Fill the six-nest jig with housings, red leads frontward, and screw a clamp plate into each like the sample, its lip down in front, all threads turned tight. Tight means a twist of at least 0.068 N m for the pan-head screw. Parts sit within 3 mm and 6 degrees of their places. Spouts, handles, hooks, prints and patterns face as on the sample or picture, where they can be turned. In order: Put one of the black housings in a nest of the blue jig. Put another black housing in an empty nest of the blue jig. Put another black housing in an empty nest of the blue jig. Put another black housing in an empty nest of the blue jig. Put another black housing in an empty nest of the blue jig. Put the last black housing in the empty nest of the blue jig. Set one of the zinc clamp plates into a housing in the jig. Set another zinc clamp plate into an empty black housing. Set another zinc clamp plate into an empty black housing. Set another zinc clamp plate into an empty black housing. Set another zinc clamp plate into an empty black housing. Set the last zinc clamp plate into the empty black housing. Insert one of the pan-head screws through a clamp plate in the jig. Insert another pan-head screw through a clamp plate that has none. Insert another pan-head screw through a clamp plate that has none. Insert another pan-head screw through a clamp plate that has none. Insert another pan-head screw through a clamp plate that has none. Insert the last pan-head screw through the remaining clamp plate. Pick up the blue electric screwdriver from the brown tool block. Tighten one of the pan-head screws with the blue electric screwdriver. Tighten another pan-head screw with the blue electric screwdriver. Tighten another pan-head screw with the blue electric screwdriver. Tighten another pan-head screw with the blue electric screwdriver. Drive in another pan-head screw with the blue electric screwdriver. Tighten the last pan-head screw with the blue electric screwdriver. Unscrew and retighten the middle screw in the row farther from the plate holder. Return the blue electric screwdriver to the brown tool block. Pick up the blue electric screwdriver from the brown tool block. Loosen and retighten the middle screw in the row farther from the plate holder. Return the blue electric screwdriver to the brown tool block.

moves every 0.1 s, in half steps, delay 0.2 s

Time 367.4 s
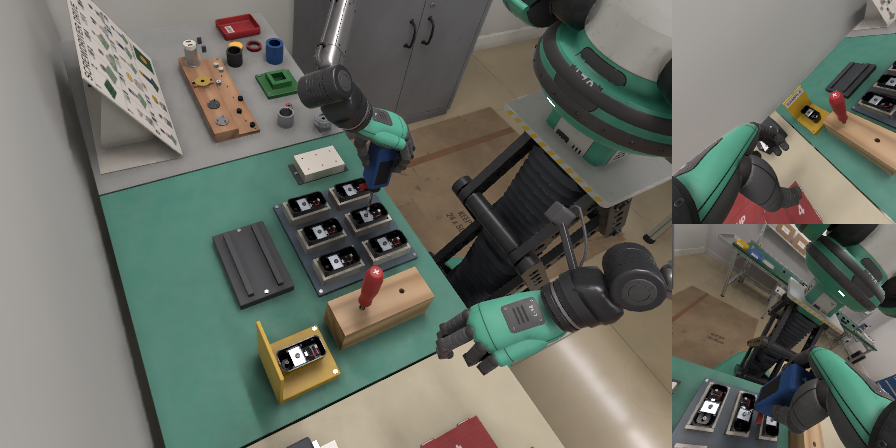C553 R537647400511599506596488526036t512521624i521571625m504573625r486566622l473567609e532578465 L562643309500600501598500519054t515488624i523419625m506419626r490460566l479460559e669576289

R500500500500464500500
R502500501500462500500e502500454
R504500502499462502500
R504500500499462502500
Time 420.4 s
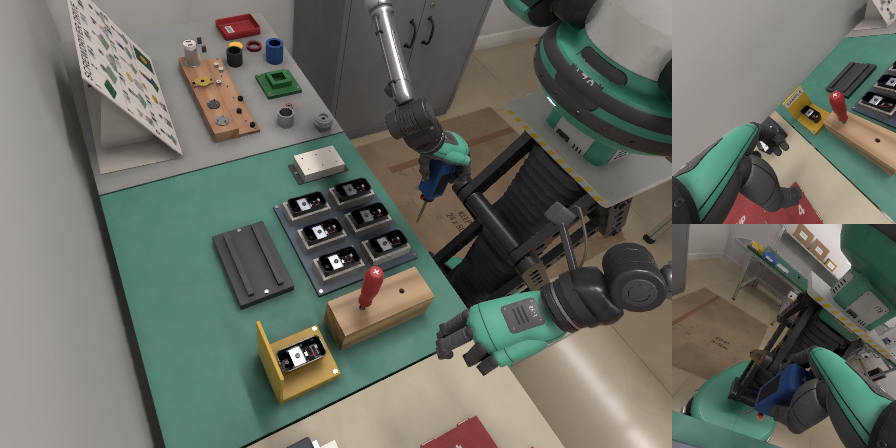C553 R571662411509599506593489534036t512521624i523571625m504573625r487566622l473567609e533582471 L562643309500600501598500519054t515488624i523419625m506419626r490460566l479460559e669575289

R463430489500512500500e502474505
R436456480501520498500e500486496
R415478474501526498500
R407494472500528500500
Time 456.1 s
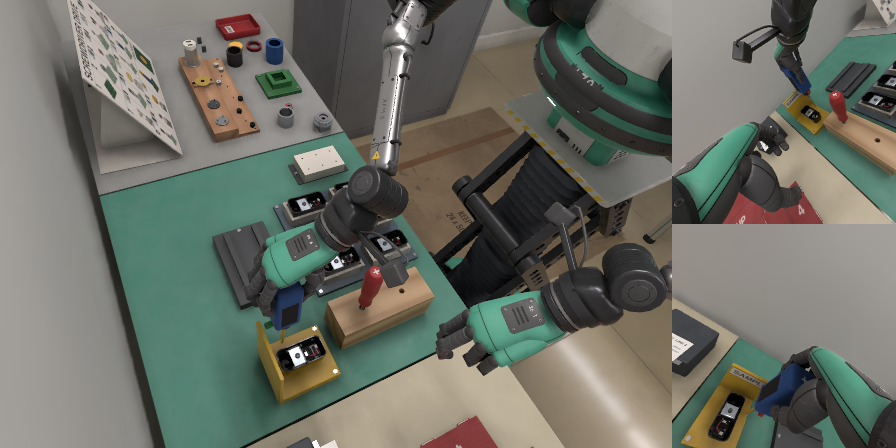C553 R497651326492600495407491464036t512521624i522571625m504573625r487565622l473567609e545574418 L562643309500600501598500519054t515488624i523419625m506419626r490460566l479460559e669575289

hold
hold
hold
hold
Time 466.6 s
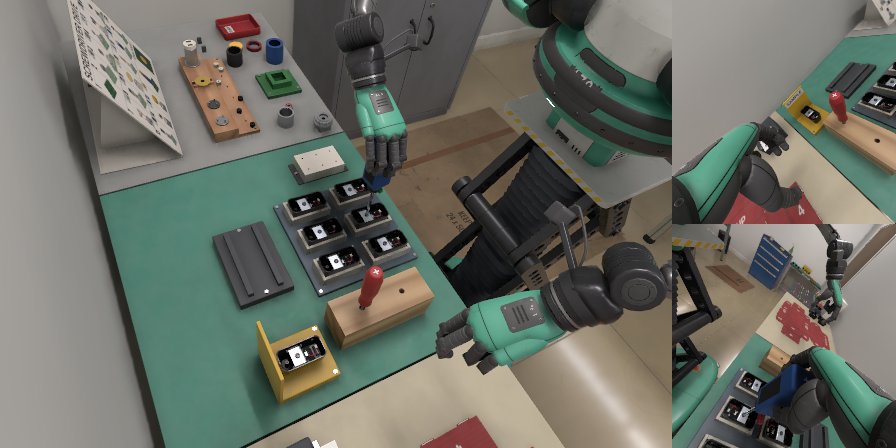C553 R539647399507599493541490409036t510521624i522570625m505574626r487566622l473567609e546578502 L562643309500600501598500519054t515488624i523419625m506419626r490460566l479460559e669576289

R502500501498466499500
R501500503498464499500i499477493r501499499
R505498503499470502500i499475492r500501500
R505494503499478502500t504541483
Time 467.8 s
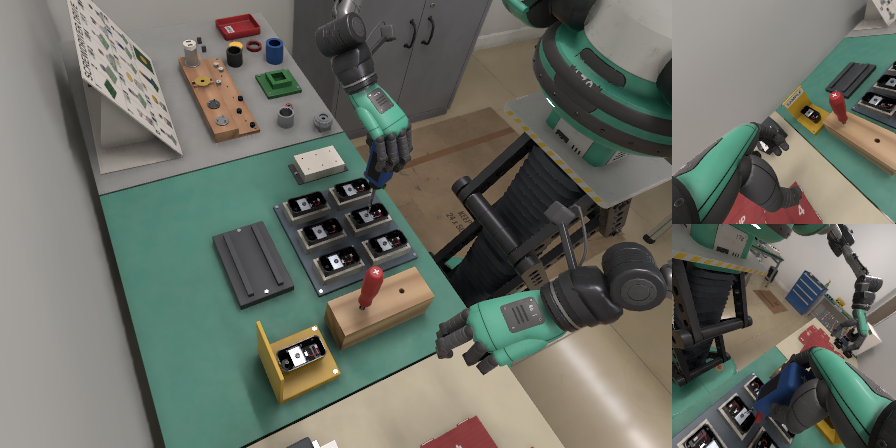C553 R539644399510599495571490430036t514522624i522572626m504573626r487565622l473567609e541579495 L562643309500600501598500519054t515488624i523419625m506419626r490460566l479460559e669576289

hold
hold
hold
hold
Rt503541483r501497499
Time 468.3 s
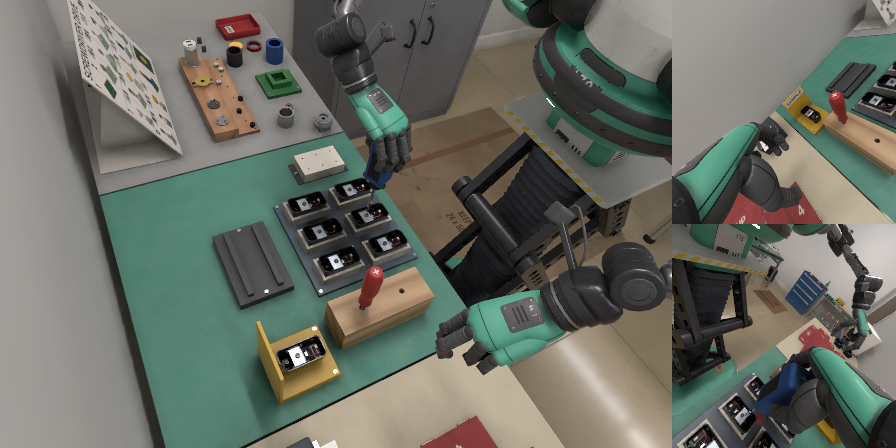C553 R539645399510599495571490430036t514522624i522572626m504573626r487565621l473567609e541579495 L562643309500600501598500519054t515488624i523419625m506419626r490460566l479460559e669576289

hold
hold
R504488502e491492482
R505476498
R509472478500506500500t503540483
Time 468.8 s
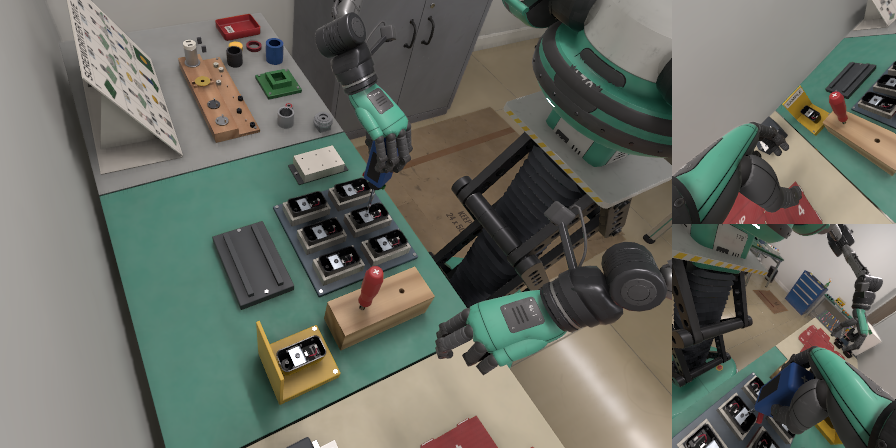C553 R539645399510599495571490430036t513522624i522572626m504574626r487565621l473567609e541579495 L562643309500600501598500519054t515488624i523419625m506419626r490460566l479460559e669576289

R517476455500512500500
R523478426500518500500
R528484407500522500500e466488419
R530486397500526500500e468484411
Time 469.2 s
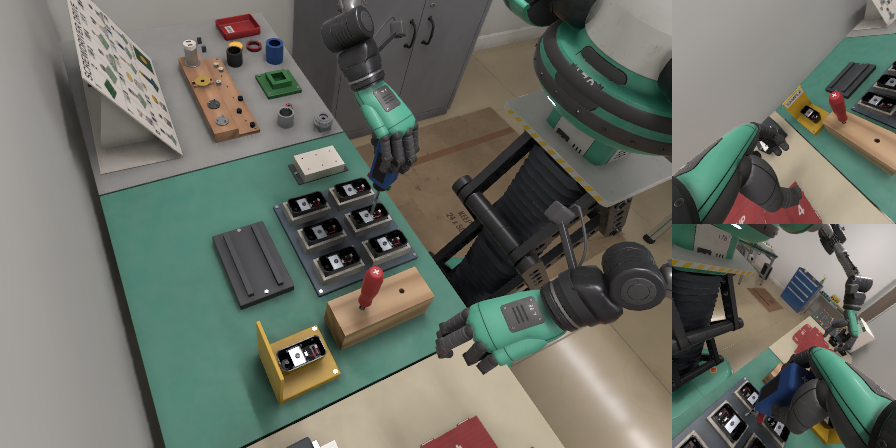C553 R540639392509599495567490426036t512522624i522571626m504574626r487565621l473567609e540577492 L562643309500600501598500519054t515488624i523419625m506419626r490460566l479460559e669575289

R530486392500528500500e473482409
R531482395497528501500e479480405
R531486400497526501500e486480402
R528488416497522501500e492482412
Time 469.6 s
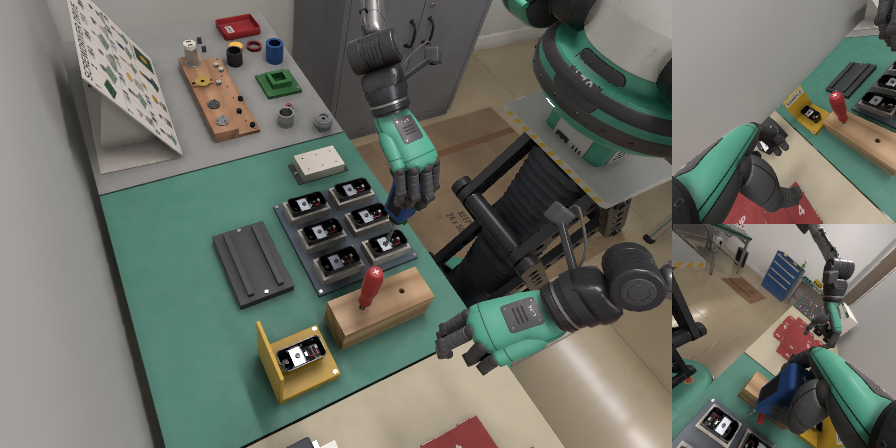C553 R546636370509599494552490415036t511522624i522571626m504574626r487566622l473567609e534573477 L562643309500600501598500519054t515488624i523419625m506419626r490460566l479460559e669576289

R521492434497518501500
R516504459499512502500
R508510479499506502500
R504510495
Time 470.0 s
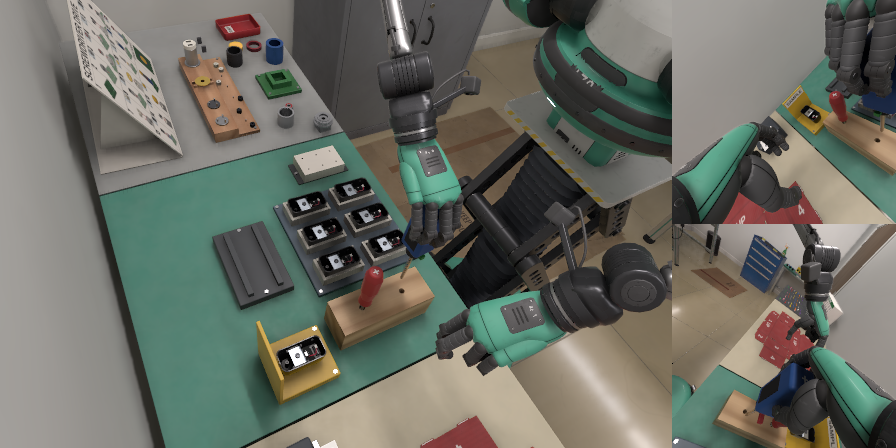C553 R551634353508599492539489408036t511522624i522571626m504574626r487566622l473567609e533566461 L562643309500600501598500519054t515488624i523419625m506419626r490460566l479460559e669575289

hold
R504500502
hold
hold
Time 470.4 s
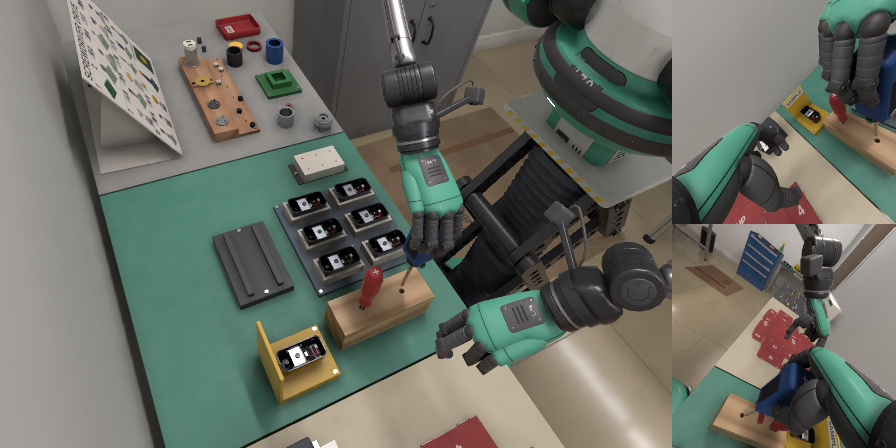C553 R551636351508599492537490408036t511522624i522571626m504574626r487566622l473567609e533566458 L562643309500600501598500519054t515488624i523419625m506419626r490460566l479460559e669575289

R504500502
R504502502
R505510504498506499500
R505518503499510497500
R508526502500508500500
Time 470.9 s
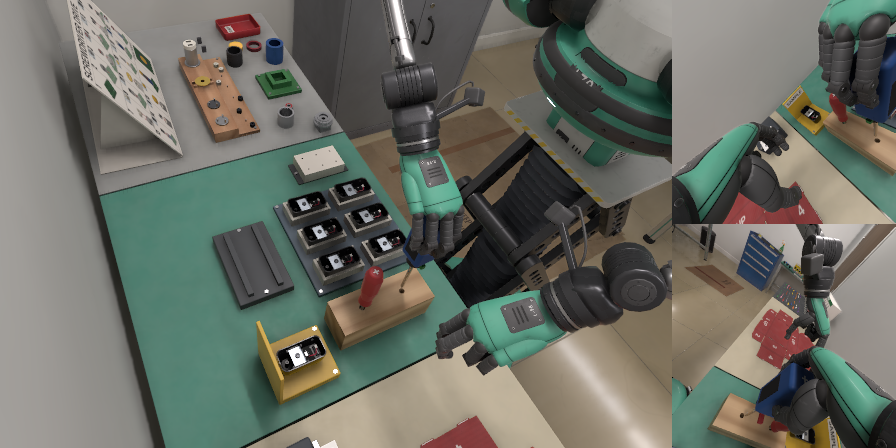C553 R551637351508599491537489408036t511522624i522571626m504574626r487566622l473567609e533566458 L562643309500600501598500519054t515488624i523419625m506419626r490460566l479460559e669575289

R506534501500504500500
R504546502
R503556504e496540480
R505570507t508540484i498476492r501494498
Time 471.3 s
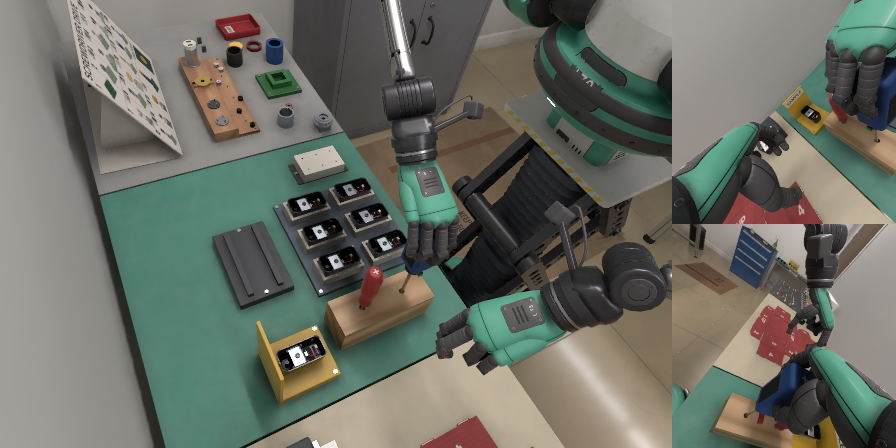C553 R552643351509599491532488406036t511522623i522571626m504574626r487566621l473567609e533568457 L562643309500600501598500519054t515488624i523419625m506419626r490460566l479460559e669575289

R505588509
R505582504r501493498
R499522497t507542484m500487496r501498500
R507502504
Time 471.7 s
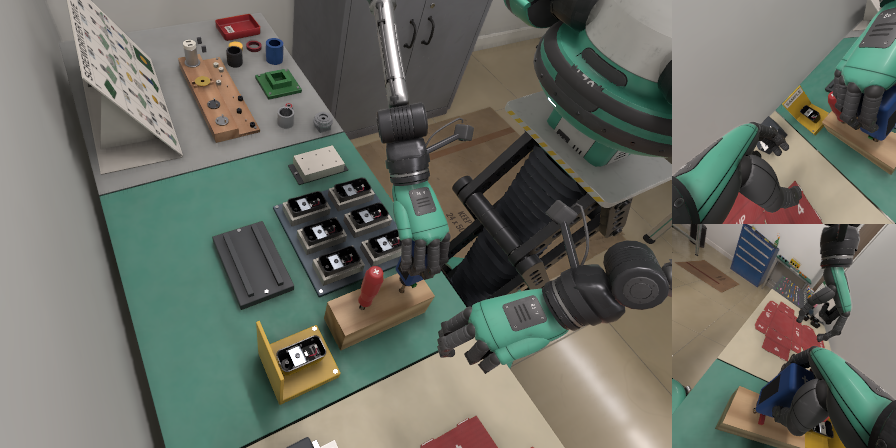C553 R552655351509599491532489406036t511521623i522570625m505573625r487564621l473567609e532573455 L562643309500600501598500519054t515488624i523419625m506419626r490460566l479460559e669576289

Rt503542483
R505500503
Rt503541483m500486496r501499500
R504502500t502532490i499482495m500489497
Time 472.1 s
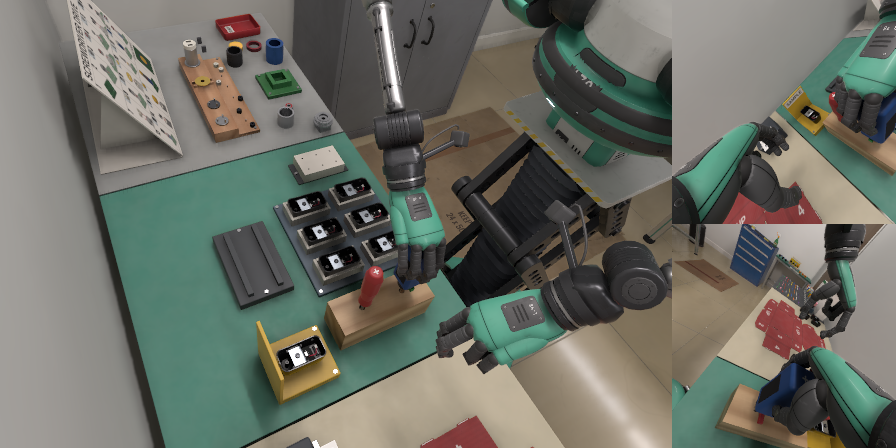C553 R552656351509599491532488406036t510522623i522571625m505574625r487565622l473567609e532574454 L562643309500600501598500519054t515488624i523419625m506419626r490460566l479460559e669576289

Rt502511498i499494499m500496499r500499500
Rt502499500i500501500m500500499r500499500l500501500
Rt502499500i500502500m500501500r500500499l500502500
Rt502499500i500502500m500501500r500502499l500503500
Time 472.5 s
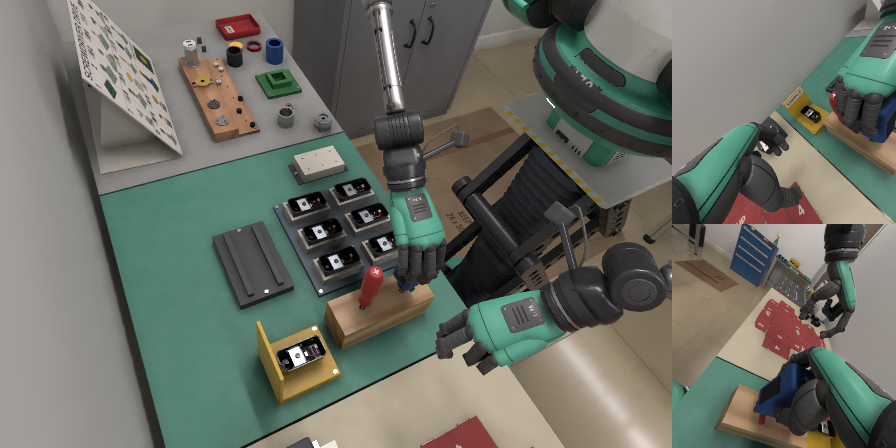C553 R552656351509599491532488406037t508521623i522571625m505575626r487567622l473567609e532574454 L562643309500600501598500519054t515488624i523419625m506419626r490460566l479460559e669576289

Rt501499500i500502500m500502500r500503500l500503500
Rt501494500i499505500m500505500r501507500l500507500
Rt503488501i499511500m499512500r500513500l500514500
Rt504487501i499513500m499513500r501519500l500516500
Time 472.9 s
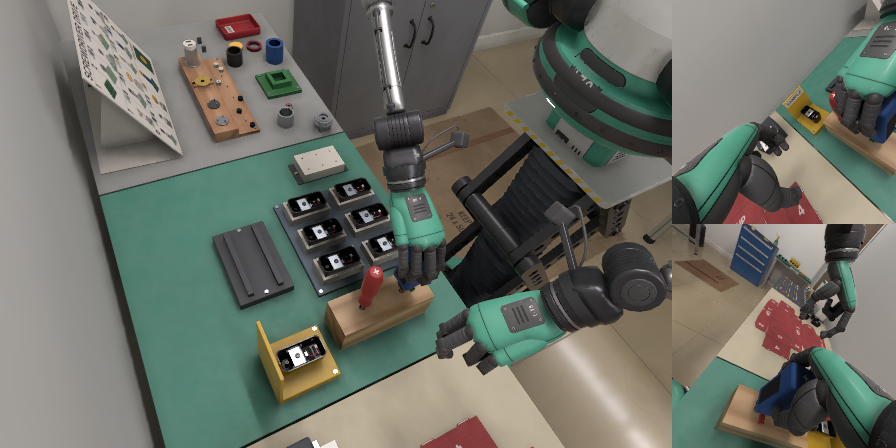C553 R552657351509599491532488406042t510519623i522574625m505577626r486568622l473570609e532574454 L562643309500600501598500519054t515488624i523419625m506419626r490460566l479460559e669576289

Rt504492501m499508500
Rm500501500
Rr500502500
R504498502
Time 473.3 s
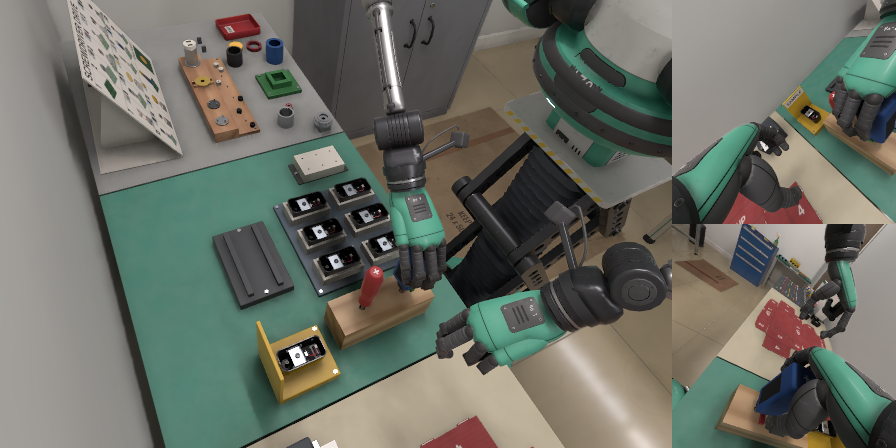C553 R552657351509599491532488406067t514506624i521587625m504589626r487587622l473587609e532574454 L562643309500600501598500519054t515488624i523419625m506419626r490460566l479460559e669576289

R504490502
R504476502
R505454503
R505436503e501484507
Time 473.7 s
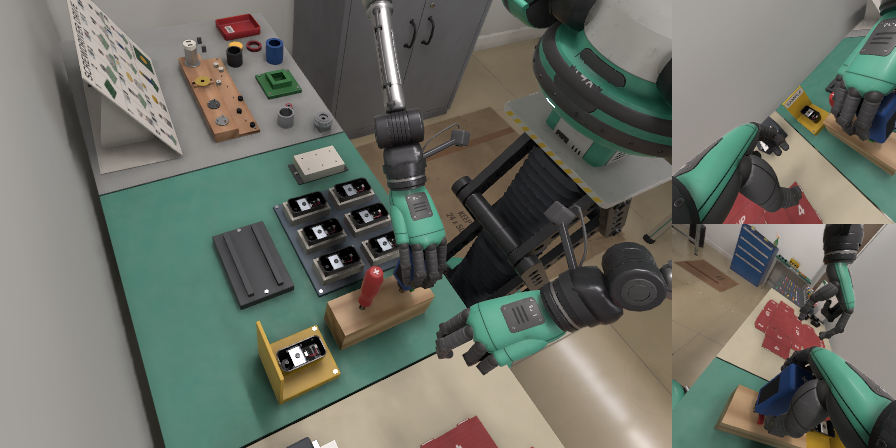C553 R552655351509599491532488406067t515506624i521588625m504588626r487588622l473587609e532574454 L562643309500600501598500519054t515488624i523419625m506419626r490460566l479460560e669576289

R504426502e503474504
R500432504502500501500e502482505
R489452519503500504500e499500515
R472476535505500504500e498516528
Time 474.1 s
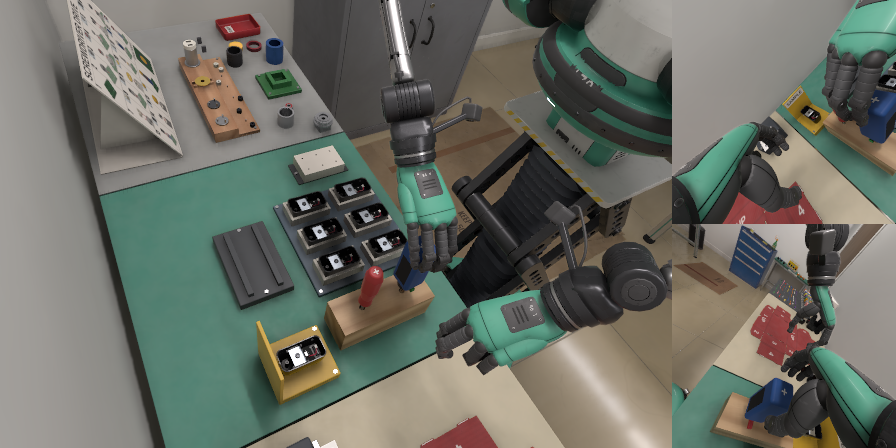C553 R551641351508599491532488406067t515506624i521588625m504588626r487588622l473587609e533567457 L562643309500600501598500519054t515488624i523419625m506419626r490460566l479460559e669576289

R452490552505498504500e497524538
R442498565505498507500e500524545
R435502575504498511500e504520551
R434502577501500516500e507516554
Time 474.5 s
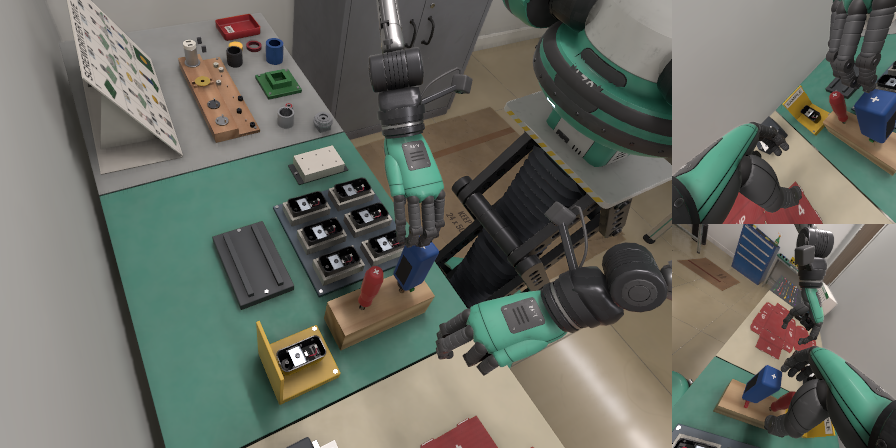C553 R543636359506600493533492406067t515506624i521588625m504588626r487588622l473587609e533565465 L562643309500600501598500519054t515488624i523419625m506419626r490460566l479460559e669576289

R445502567495502520500e510512552
R461504552489504523500
R478504536485504526500
R489502523481506524500
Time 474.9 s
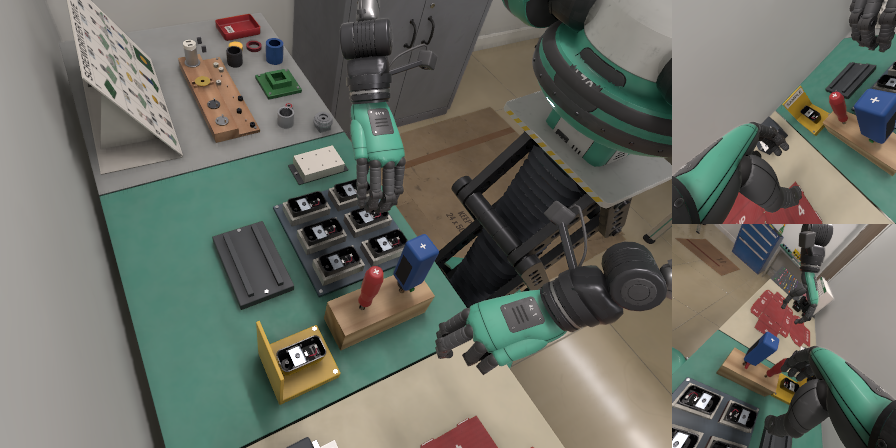C553 R530636374493599491534494406067t515506624i521588625m504588626r487588622l473587609e536567480 L562643309500600501598500519054t515488624i523419625m506419626r490460566l479460559e669576289

R497502516480506523500
R500504513480506523500
R504506511480506523500
R505506509481506522500
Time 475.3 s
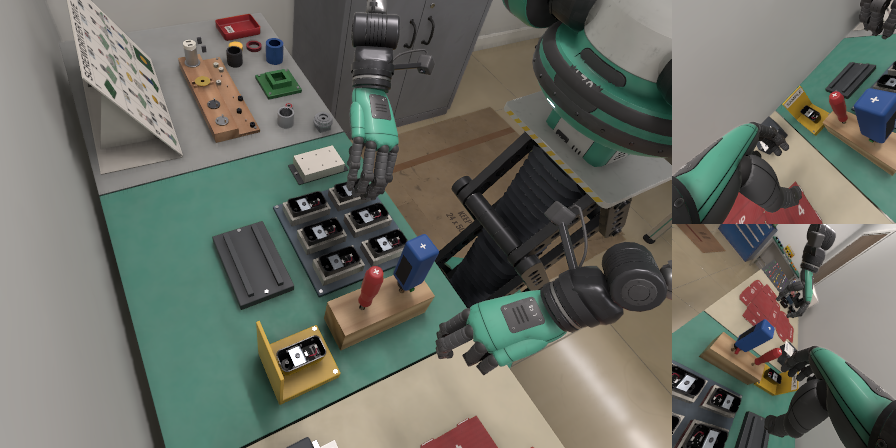C553 R526636378475594478531486406067t515506624i521588625m504588626r487588622l473587609e540568491 L562643309500600501598500519054t515488624i523419625m506419626r490460566l479460559e669576289

R505506509481504522500
R503506508480504523500
R503506508479506525500
R502506510480506523500
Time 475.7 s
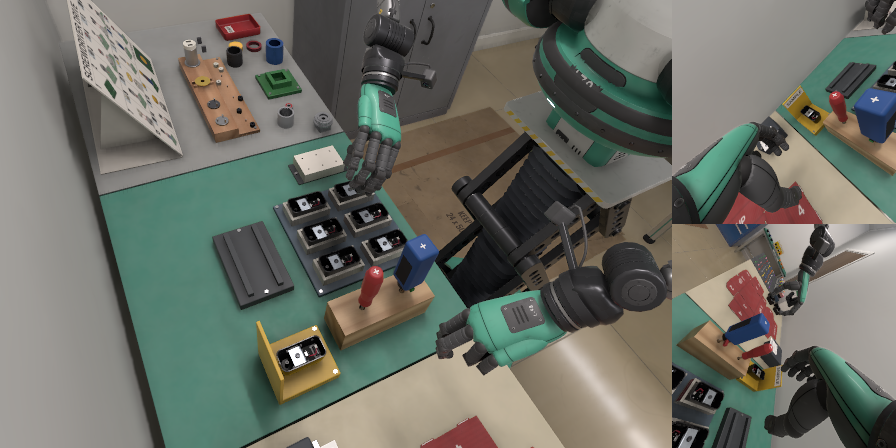C553 R524636379460585466530477408067t515506624i521588625m504588626r487588622l473587609e543573498 L562643309500600501598500519054t515488624i523419625m506419626r490460566l479460560e669576289

R502506510478506523500
R500510509478506523500
R500522509480506523500e519564507
R497538510481504522500e521568499
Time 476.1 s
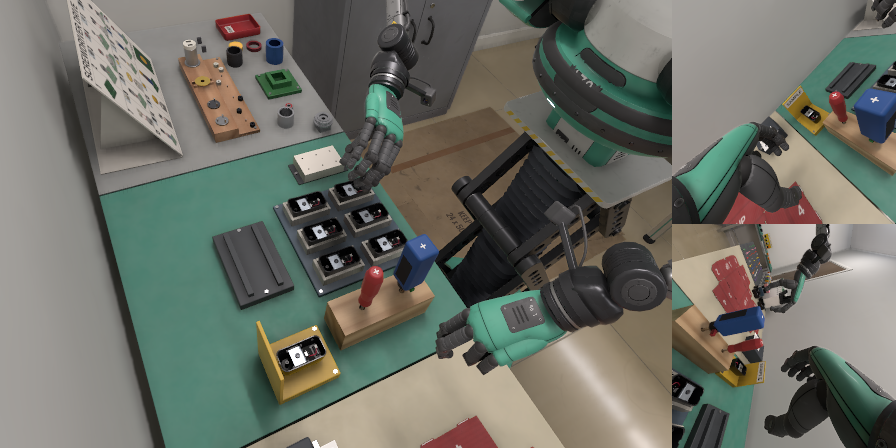C553 R523636380445570456531468410067t515506624i521588625m504588626r487588622l473587609e549586506 L562643309500600501598500519054t515488624i523419625m506419626r490460566l479460559e669576289

R499568506485504517500e522582491
R502596505490502511500
R503608504
R503610504
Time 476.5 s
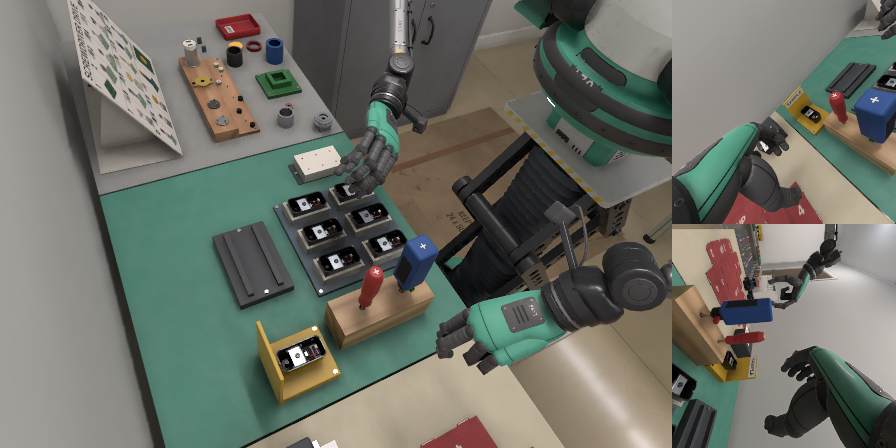C553 R522645381435556450533461414067t515506624i521588625m504588626r487588622l473587609e555600509 L562643309500600501598500519054t515488624i523419625m506419626r490460566l479460560e669576289

R505600503499502502500
R505584504
R504560506
R503538508502500501500
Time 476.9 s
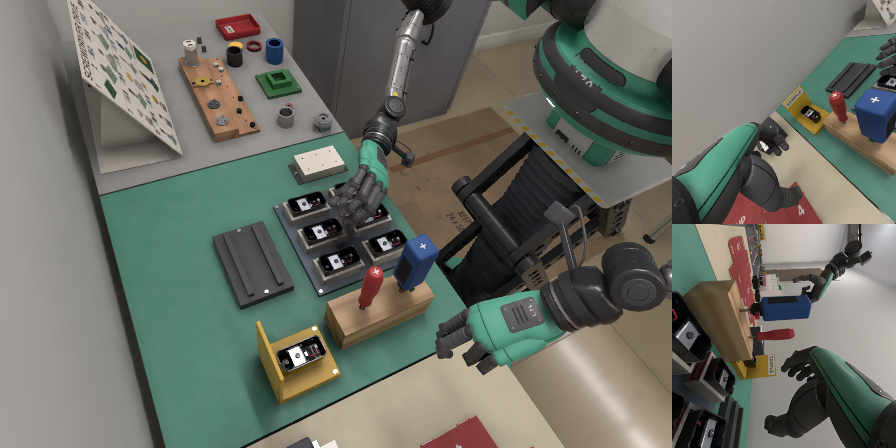C553 R522667381434555449533460415067t515506624i521588625m504588626r487588622l473587609e568621506 L562643309500600501598500519054t515488624i523419625m506419626r490460566l479460559e669576289

R502520505
hold
hold
hold
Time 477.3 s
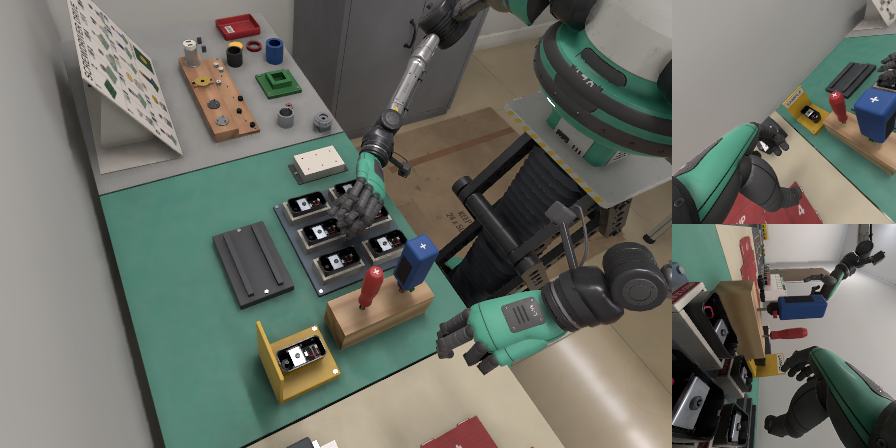C553 R522673382434555449534461414067t515506624i521588625m504588626r487588622l473587609e581633502 L562643309500600501598500519054t515488624i523419625m506419626r490460566l479460559e669576289

hold
hold
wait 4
R501504503
hold
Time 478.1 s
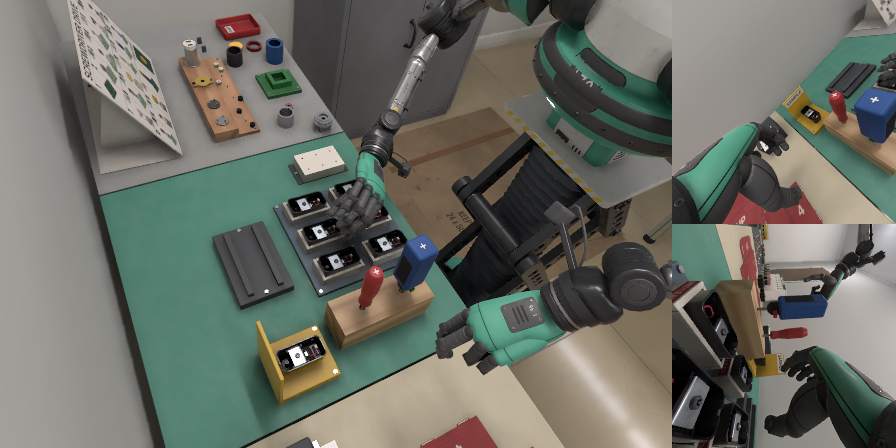C553 R522673382434555449533461414067t515506624i521588625m504588626r487588622l473587609e581633502 L562643309500600501598500519054t515488624i523419625m506419626r490460566l479460559e669576289

hold
hold
R504490502
R504474500
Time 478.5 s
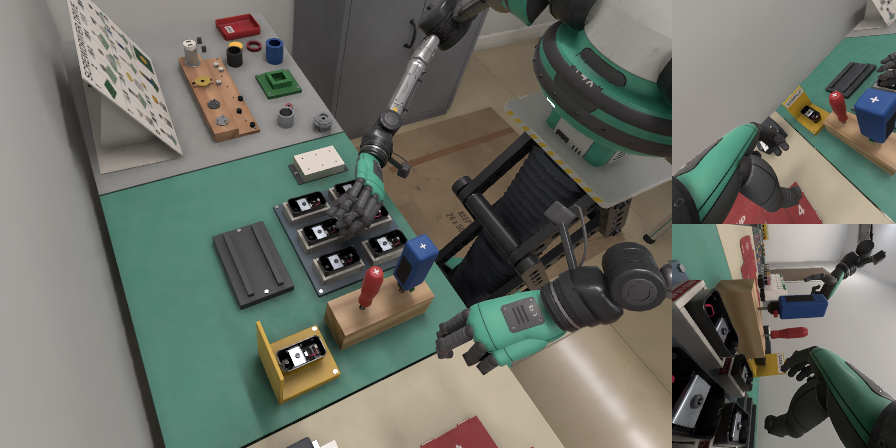C553 R522674382434555449533461414067t515506624i521588625m504588626r487588622l473587609e582634501 L562643309500600501598500519054t515488624i523419625m506419626r490460566l479460559e669576289

R502448501
R501428503
R499410506
R504398502
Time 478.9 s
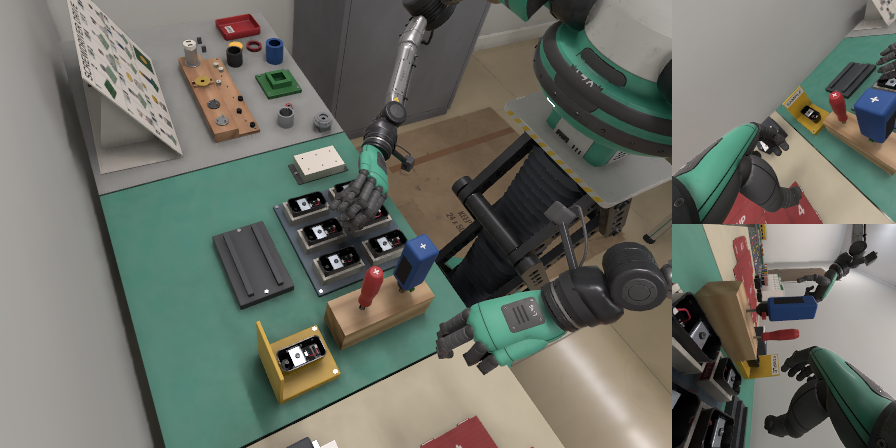C553 R522665381433555449533461414067t515506624i521588625m504588626r487588622l473587609e570624505 L562643309500600501598500519054t515488624i523419625m506419626r490460566l479460560e669576289

R509396495504498495500
R513404491509496491500e450426489
R517430484513494486500e453440477
R523460476517492479500e450448462
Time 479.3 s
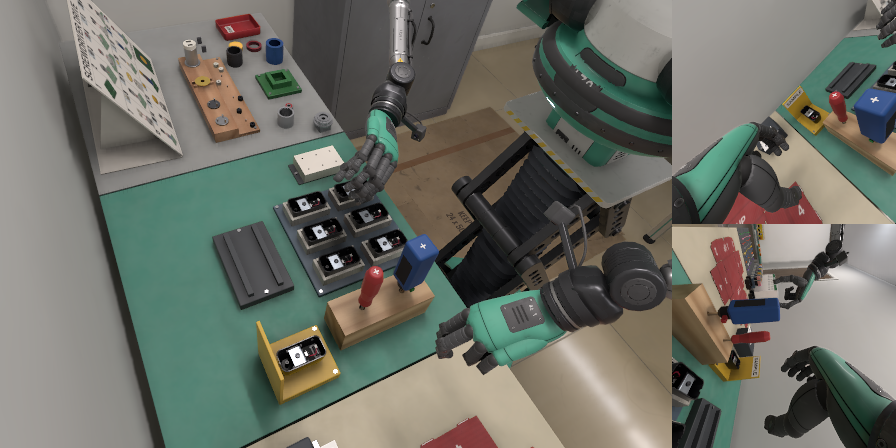C553 R523644381435557451532462413067t515506624i521588625m504588626r487588622l473587609e556603508 L562643309500600501598500519054t515488624i523419625m506419626r490460566l479460559e669576289

R527480471520490477500e446448451
R527490471523490476500
R527496471523490476500
R527496471522490477500
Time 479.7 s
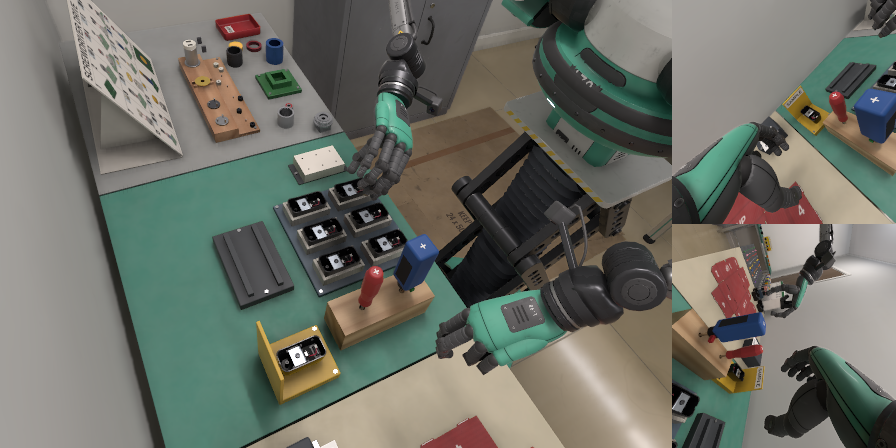C553 R527637376447572456533469411067t515506624i521588625m504588626r487588622l473587609e548591504 L562643309500600501598500519054t515488624i523419625m506419626r490460566l479460560e669576289

R529496472522492477500
R530496470523492476500
R530498470523492476500
R530496470522492477500
